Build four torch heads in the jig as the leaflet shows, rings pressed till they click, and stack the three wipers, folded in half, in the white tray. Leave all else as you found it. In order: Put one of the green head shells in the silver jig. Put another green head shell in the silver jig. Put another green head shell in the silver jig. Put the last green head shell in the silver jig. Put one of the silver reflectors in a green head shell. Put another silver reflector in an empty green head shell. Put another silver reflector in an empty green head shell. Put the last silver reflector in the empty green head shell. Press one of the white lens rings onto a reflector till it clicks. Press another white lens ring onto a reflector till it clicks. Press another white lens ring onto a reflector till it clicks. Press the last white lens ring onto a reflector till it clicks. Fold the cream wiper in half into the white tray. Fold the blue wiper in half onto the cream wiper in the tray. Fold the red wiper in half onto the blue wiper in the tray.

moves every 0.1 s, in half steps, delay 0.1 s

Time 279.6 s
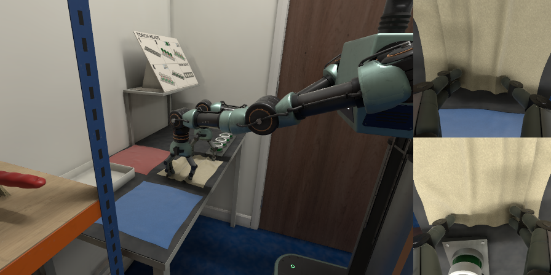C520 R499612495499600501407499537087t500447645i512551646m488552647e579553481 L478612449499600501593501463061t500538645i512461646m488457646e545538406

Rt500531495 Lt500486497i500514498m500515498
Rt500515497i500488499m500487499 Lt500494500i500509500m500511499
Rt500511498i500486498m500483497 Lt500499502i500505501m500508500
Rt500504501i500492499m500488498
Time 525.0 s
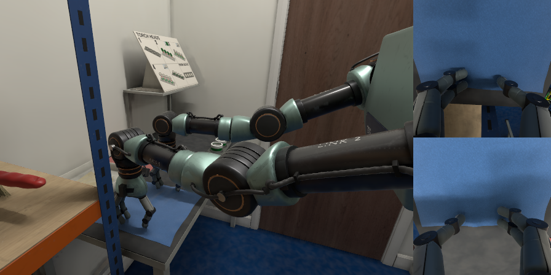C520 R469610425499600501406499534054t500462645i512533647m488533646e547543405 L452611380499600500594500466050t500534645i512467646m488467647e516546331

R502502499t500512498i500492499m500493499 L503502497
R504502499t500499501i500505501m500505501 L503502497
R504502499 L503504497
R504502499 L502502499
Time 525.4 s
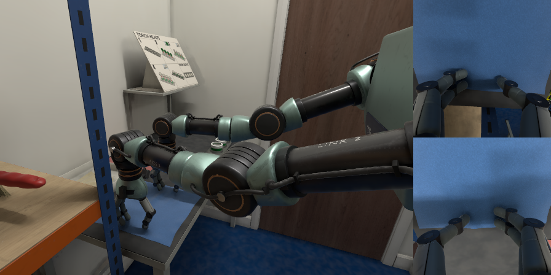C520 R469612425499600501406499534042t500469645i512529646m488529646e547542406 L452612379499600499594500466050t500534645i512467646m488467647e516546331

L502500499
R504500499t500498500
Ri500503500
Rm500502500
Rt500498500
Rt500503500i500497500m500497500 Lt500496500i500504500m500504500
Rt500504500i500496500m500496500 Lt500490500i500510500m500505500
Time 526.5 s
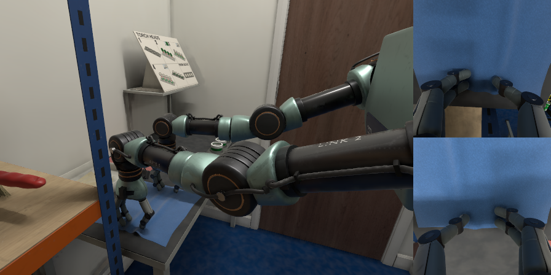C520 R469612425499600500406499534041t500470646i512528646m488529646e546542406 L452612379499600500594501466037t500526645i512473646m488470647e516546331

Rt500505500i500495500m500496500 Lm500505500
Rt500502499i500499500m500500501 Lm500505500
Rt500513496i500491498m500492498 Lm500505500
Rt500524491i500484495m500483495 Lm500502500
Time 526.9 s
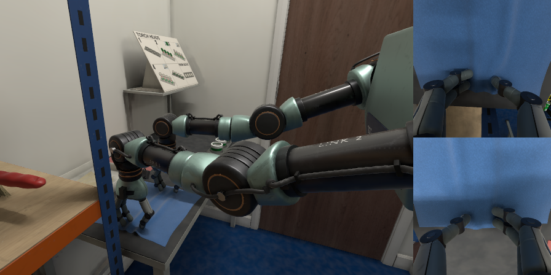C520 R469612425500600500406500534036t500472646i512524646m488525646e546542406 L452612379499600500594501466033t500524645i512477646m488471647e516546331

Rt500526489i500480493m500480493 Lt500491497i500507498m500508498
Rt500516494i500486496m500486496 Lt500482494i500514496m500515496
Rt500503501i500495500m500496500 Lt500481493i500515495m500516495
Rt500495506i500502503m500502503 Lt500489497i500509498m500510498
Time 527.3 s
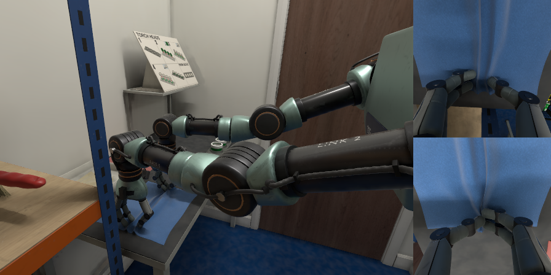C520 R469612425499600501406499534000t500497636i512507641m488507641e546542406 L452612379499600499594501466014t500514642i512485644m488480645e516546331

Rt500493506i500504503m500504503 Lt500498501i500503500m500503500
Rt500494505m500503503 Lt500504503i500499502m500499502
Rt500496503i500502502 Lt500505503i500498502m500498502
Rt500497502i500502502m500502502 Lt500504503i500498502m500498502
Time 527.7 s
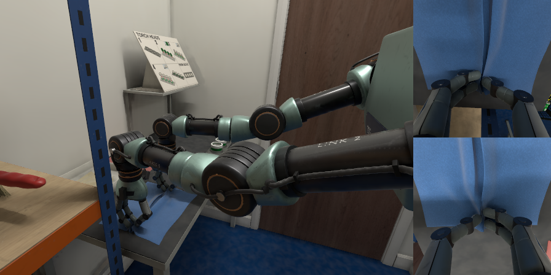C520 R469612425499600501406499534003t500490643i512510644m488511645e546542406 L452613379499600499594500466004t500509641i512490644m488485644e516546331

Ri500501501m500501501 Lt500503502m500498501
Lt500502502i500498501
Li500499501m500498501
Rt500498501i500501501m500501501 Lt500502501
hold
Rm500502501
Rt500505498i500496499m500496499 Lt500494498i500504499m500504499
Rt500515493i500488495m500489495 Lt500484493i500512495m500512496
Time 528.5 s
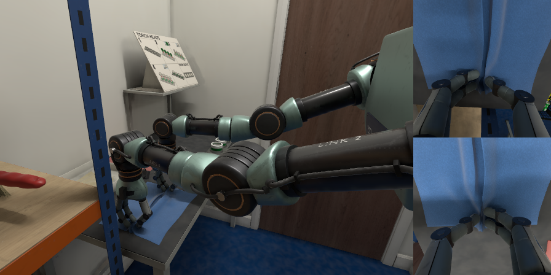C520 R469612425499600501406499534006t500488644i512511646m488511646e546542406 L452612379499600500594501466011t500514645i512487646m488484646e516546331

Rt500524487i500481491m500481491 Lt500475486i500519491m500519492
Rt500523486i500481490m500481490 Lt500477487i500519491m500519492
Rt500521487 Li500518492m500515493
Ri500482491m500483492
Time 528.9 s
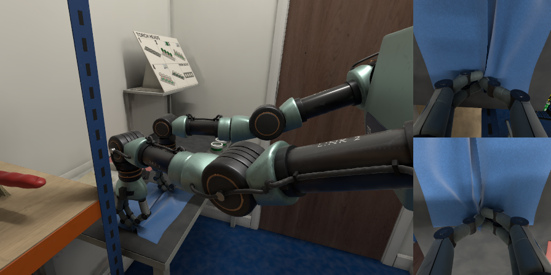C520 R469612425499600500406499534000t500494642i512506644m488506644e546542406 L452612379499600500594500466000t500503641i512493644m488492643e516546331

hold
Lt500481488m500515493
Rt500521487i500482491
Li500518491
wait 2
R504494499 L503494497
R504490499 L502490499
R505486497 L502486499501500498500
R505484497 L502484499
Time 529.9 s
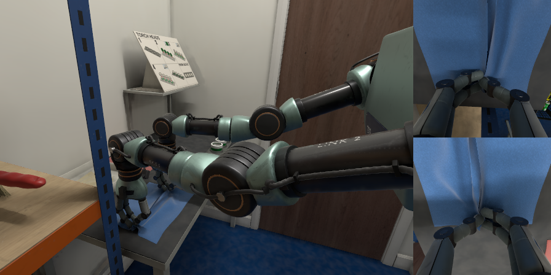C520 R469611425499600500406499534000t500494642i512506644m488506644e547543406 L452612379499600500594500466000t500503641i512494644m488493643e516546331

R502484499 L503482497499500498500
R502482499 L505482497
R504482499 L504480499501500498500
R504482499 L504482499
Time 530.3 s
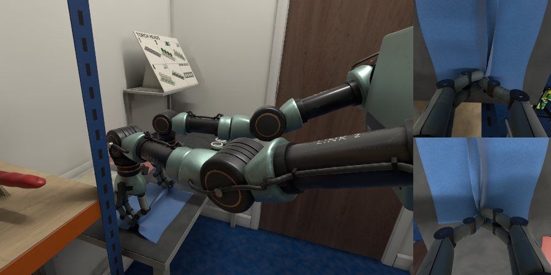C520 R469608425499600501406499534000t500494642i512506644m488506644e547543405 L452608379501600499594499466000t500503641i512494644m488493643e515544331

R504486499 L502484499501500498500
R502490499 L502490499
R502494499498500499500 L501494496
hold
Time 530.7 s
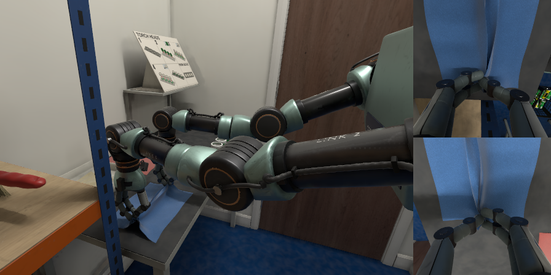C520 R469606426499600501406499534000t500494642i512506644m488506644e547544405 L453606380503600499594497466000t500503641i512494644m488493643e514543331

R504496499
hold
hold
R504494499 L502494499
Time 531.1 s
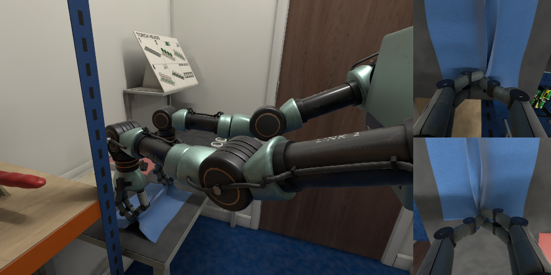C520 R469606425500600500406500534000t500494642i512506644m488506644e547543405 L452606380503600499594497466000t500503641i512494644m488493643e514543331

R504490499 L504490499
R504482499 L504482499
R504476499 L505476497
R504468499 L502466499501500498500
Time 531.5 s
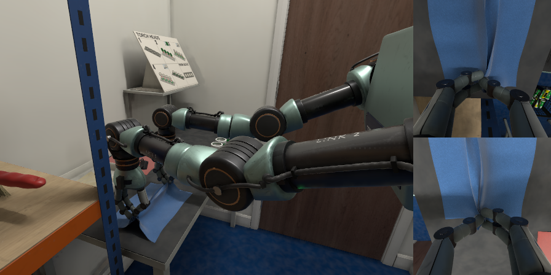C520 R469604425500600500406500534000t500494642i512506644m488506644e547543405 L453604380503600499594497466000t500503641i512494644m488493643e515544331

R504462499 L504462499499500498500
R504460501 L502460501
R504460501 L504462501
R504460501 L504460499501500498500
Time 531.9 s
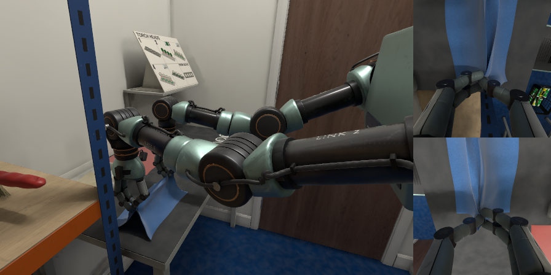C520 R469597426500600500406500534000t500494642i512506644m488506644e547543405 L452597380503600499594496466000t500503641i512494644m488493643e514542332

R502460501 L502460499
R502458501 L502458499
R504458501 L504460499
R504460501 L504460501
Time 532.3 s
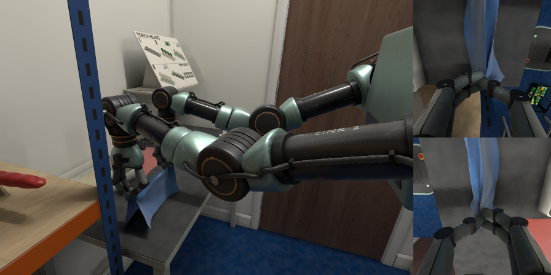C520 R469588426499600500406500534000t500494642i512506644m488506644e546542405 L453588380504600499594496466000t500503641i512494644m488493643e514540333

R504462501 L504462501
R504468499 L502466499
R502472499 L502474499
R502480501 L502482499
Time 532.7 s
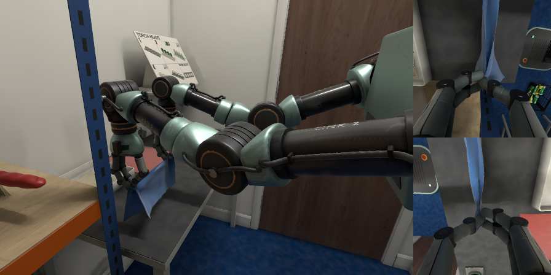C520 R470581427500600500406500534000t500494642i512506644m488506644e545540405 L453581381504600499594496466000t500503641i512494644m488493643e513538334

R504488499 L502488499
R504494499 L502492499
hold
hold
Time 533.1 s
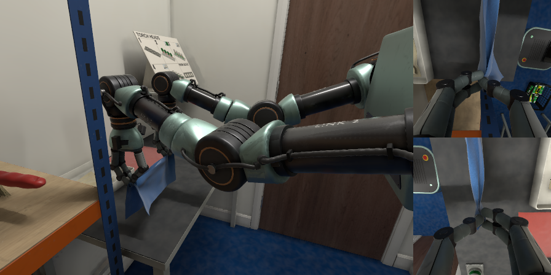C520 R470578427500600500406500534000t500494642i512506644m488506644e545539406 L453578381504600499594496466000t500503641i512494644m488493643e513536334

hold
R502496499 L503496497
R502486499e498482501 L503486497e496484499
R502472499e498466501 L502472499e496468499
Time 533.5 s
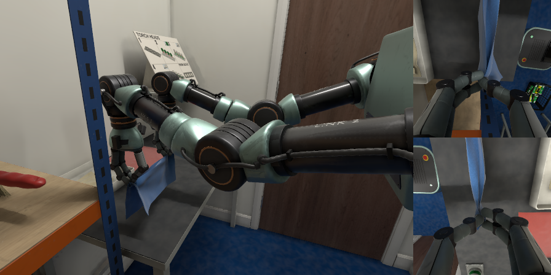C520 R470578427500600500406500534000t500494642i512506644m488506644e545539406 L453578381504600499594496466000t500503641i512494644m488493643e513536334

R502462499e498458501 L502462499e496458499
R504466499e498462501 L505466497e498462499
R504478499e498474501 L505478497e498474499
hold
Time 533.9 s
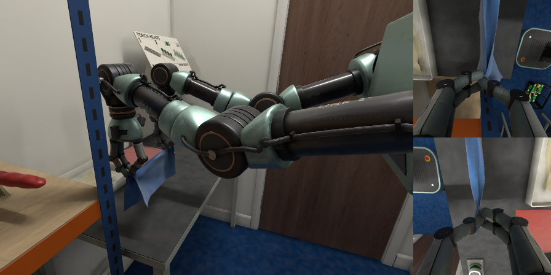C520 R470571427500600500406500534000t500494642i512506644m488506644e545532406 L453571381504600499594496466000t500503641i512494644m488493643e513530334

hold
L501498498
R502496499
hold
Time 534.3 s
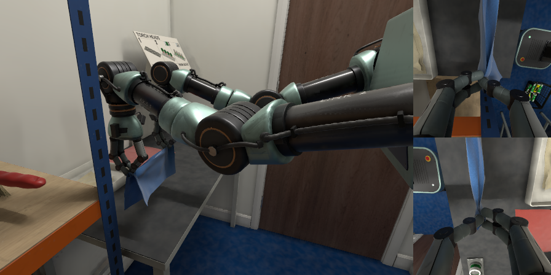C520 R470571427500600500406500534000t500494642i512506644m488506644e545531406 L453571381504600499594496466000t500503641i512494644m488493643e513529334

hold
B502498501
B506493504
B513485509
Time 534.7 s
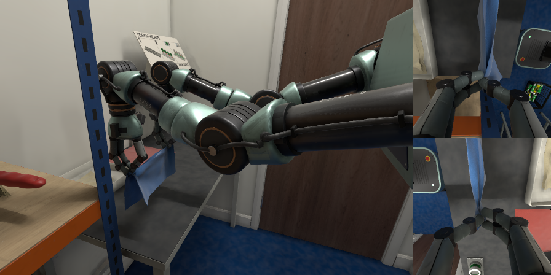C520 R469570427500600500406500534000t500494642i512506644m488506644e545531406 L453570381504600499594496467000t500503641i512494644m488493643e512529334

B521477514
B528470518
B533465521
B539460525
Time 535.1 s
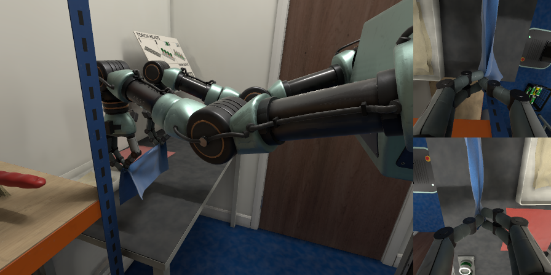C520 R460571434500600500405500530000t500494642i512506644m488506644e538531415 L446571387504600500596496471000t500503641i512494644m488493643e508529342

B542456527
B544454529
B546452530
B546451531
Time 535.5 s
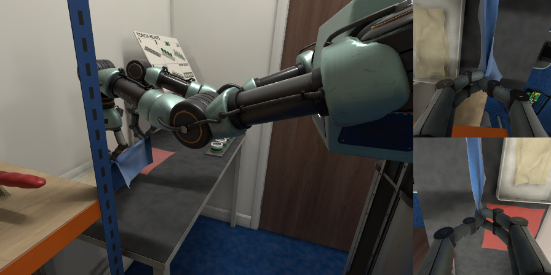C520 R443571447500600500402500522000t500494642i512506644m488506644e522531434 L432571399504600500598496479000t500503641i512494644m488493643e499529358

B545452530
B543455528
B540458526
B536462523
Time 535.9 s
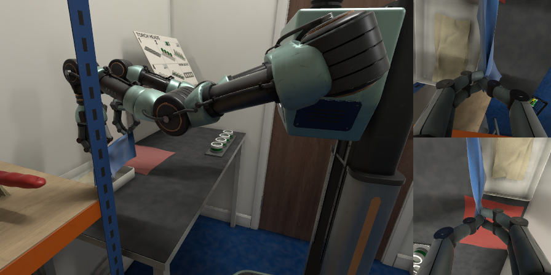C520 R423571459500600499401500513000t500494642i512506644m488506644e503531452 L417571410505600500599496488000t500503641i512494644m488493643e487529375

B531467520
B525474517
B517481512
R506494493502500501500 B511488508
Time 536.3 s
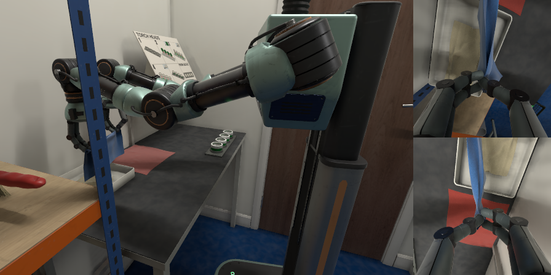C520 R410571465500600499400500507000t500494642i512506644m488506644e490531464 L407571417505600500600495494000t500503641i512494644m488493643e478529387

hold
hold
hold
hold
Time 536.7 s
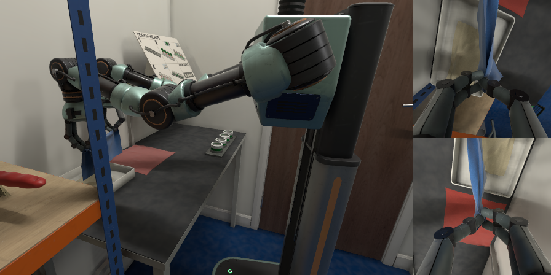C520 R409570465500600500400500506000t500494642i512506644m488506644e486531466 L406570417504600501600496495000t500503641i512494644m488493643e476529389

hold
hold
hold
hold
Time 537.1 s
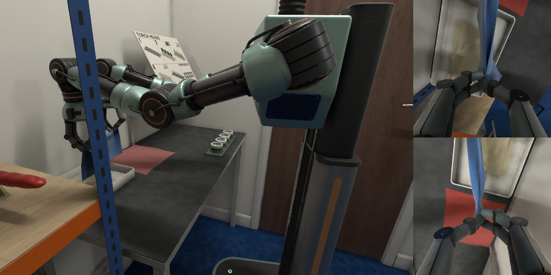C520 R408571466500600500400500506000t500494642i512506644m488506644e486531466 L405571417505600500600495495000t500503641i512494644m488493643e476529389

hold
hold
hold
hold
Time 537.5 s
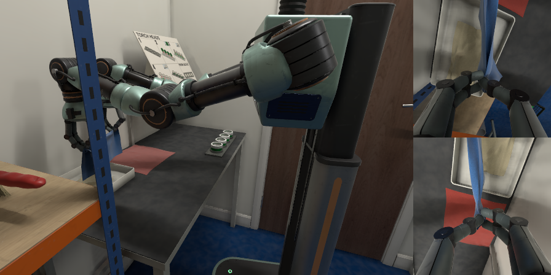C520 R408571465500600500400500506000t500494642i512506644m488506644e486531467 L405571417504600500600496495000t500503641i512494644m488493643e476529389

hold
hold
hold
hold
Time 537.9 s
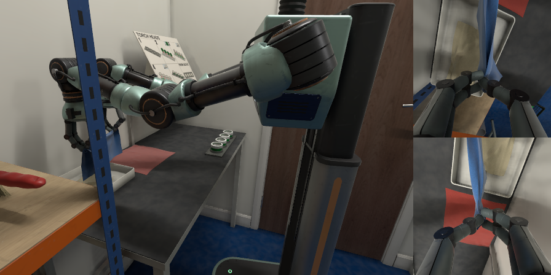C520 R408571465500600500400500506000t500494642i512506644m488506644e486531467 L405571417504600500600496495000t500503641i512494644m488493643e476529389

hold
hold
hold
hold
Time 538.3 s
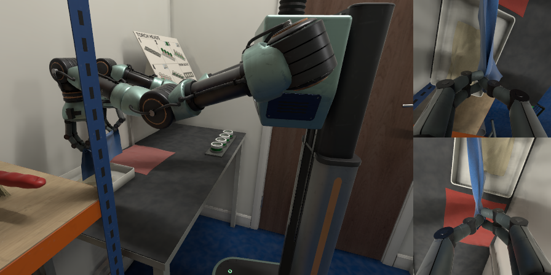C520 R408571465500600500400500506000t500494642i512506644m488506644e486531467 L405571417504600500600496495000t500503641i512494644m488493643e476529389

hold
R505498495500502500500 L502498494
R505498491499502498500 L501498490500502500500
R507500481497504495500 L498500483500506500500
R509500473497508495500 L496502476498510499500
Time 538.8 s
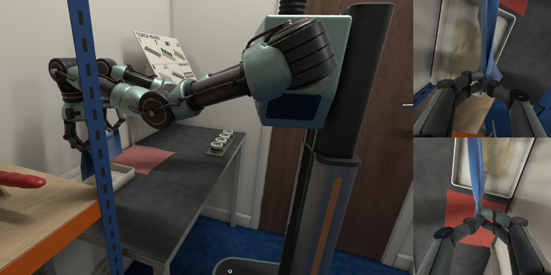C520 R409571465501600500400501507000t500494642i512506644m488506644e486531466 L405571416504600500600496494000t500503641i512494644m488493643e476529388

R512502464495512495500 L494502467499512498500
R513502458496514493500 L494502461499512498500
R514502456494514490500 L492504459498514499500
R514502456494512490500 L492504461498514499500
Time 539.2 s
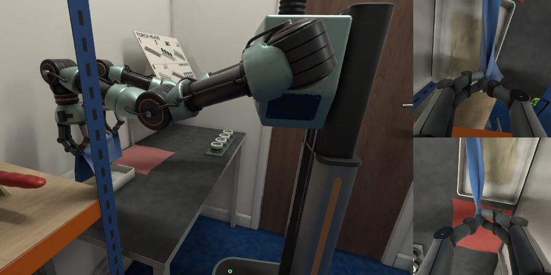C520 R411572457505600497401506515000t500494642i512506644m488506644e486529463 L403571409506600499599494486000t500503641i512494644m488493643e474529385

R516504457494514490500 L492504459499514498500
R516504457494514492500 L492502461499514498500
R513504458494514492500 L492504461498514499500
R512506462494512492500 L493506465498514499500
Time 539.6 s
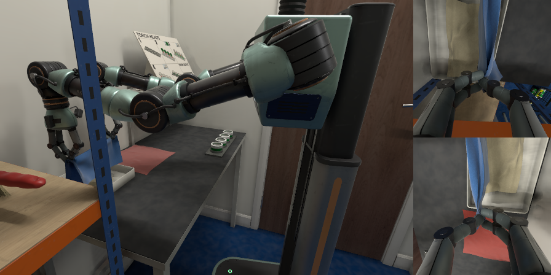C520 R413573448512599491404514525000t500494642i512506644m488506644e485526460 L401573401507600497597492475000t500503641i512495644m488493643e473529380

R512508470495510495500i500482491 L496510470498510499500m500515493
R511512476497508495500 L497512479500508500500
R508518486497504497500 L500518485500504500500
R506520493m500483491 L500520492
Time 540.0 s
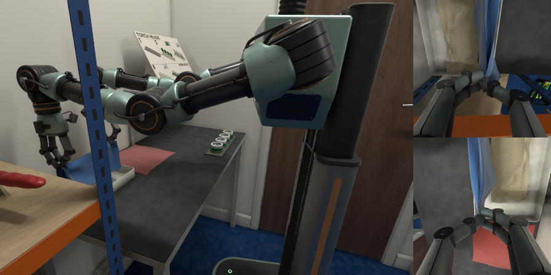C520 R415575440516598487407520532000t500494642i512506644m488506644e485524458 L399575394507600496594492467000t500503641i512495644m488493643e472530377

R507524498499500502500 L503522497
R504522499 L502522499
R504518501499500502500 L504518499
R504514501 L504512499
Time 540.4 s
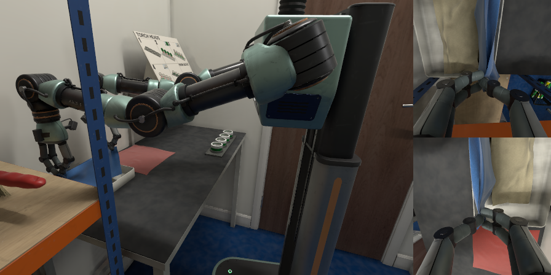C520 R415581439516598486407520532000t500494642i512506644m488506644e485526458 L399581393508600496594491467000t500503641i512495644m488493643e472530376

R506510502499500502500 L504510499
R506504502
L502500501
L502498501
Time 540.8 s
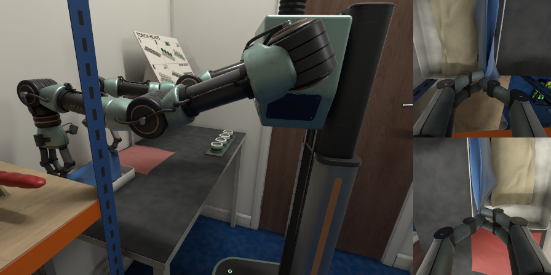C520 R415584439515598486407519532000t500494642i512506644m488506644e486527458 L399583393507600496594492467000t500503641i512495644m488493643e472531376

hold
hold
L504498499500502500500
hold
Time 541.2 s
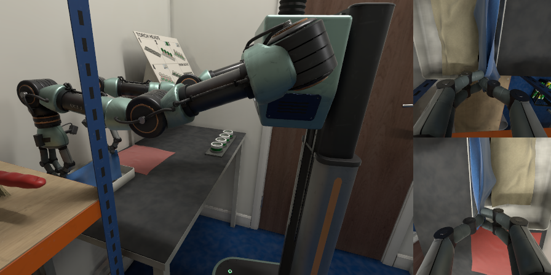C520 R415583439515598486407519532000t500494642i512506644m488506644e486527458 L399583393507600496594492467000t500503641i512495644m488493643e472531376

hold
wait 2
R504498501
R501500502 L500498500
R497502503501502502500 L498500501501500502500
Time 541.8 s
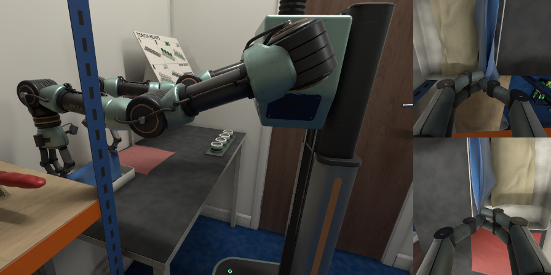C520 R415583439515598486407519532000t500494642i512506644m488506644e486527458 L399583393508600496594491466000t500503641i512495644m488493643e472531376

R493506504505502505500 L491504504503500505500
R488508505506500508500 L487510503505500505500
R486508505506500510500 L484510504504500507500
R484508506505500512500 L484510506506500510500
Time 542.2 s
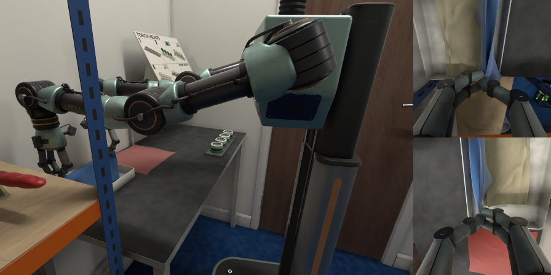C520 R412585440512599489407515533000t500494642i512506644m488505644e485524458 L396585393505600498594494466000t500503641i512495644m488493643e471529376

R485510508503500511500 L483508508505500512500
R485510510503500511500 L483508508505500512500
R485510510503502513500 L483510508503500511500
R485510508501502513500 L482510506503500513500
